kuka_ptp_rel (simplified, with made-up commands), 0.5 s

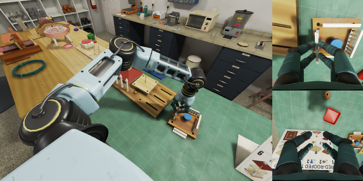R joints 146 80 -121 112 -72 109 114, 379 -369 320, 0 0 -100, -17 99 0, 26, tips 19 -22 131, 19 21 131, -19 22 131, -19 -21 131. L joints 97 26 -111 86 -82 72 -23, 507 99 93, -1 0 -100, 15 -99 0, 2, tips 19 7 130, 19 -11 131, -19 -10 131, -19 8 130. Torso joints 753. Base. Camera 111 53 592, 49 46 -74, 68 -73 0

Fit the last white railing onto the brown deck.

R: PTP_REL {A1 0.02, A2 -0.01, A3 0.02, A4 0.06, A5 0.03, A6 0.01, A7 0.07}
R: GRIP(26.0)
L: PTP_REL {A1 -1.43, A2 -3.43, A3 -0.03, A4 -5.38, A5 1.87, A6 3.00, A7 -2.87}
L: GRIP(0.0)
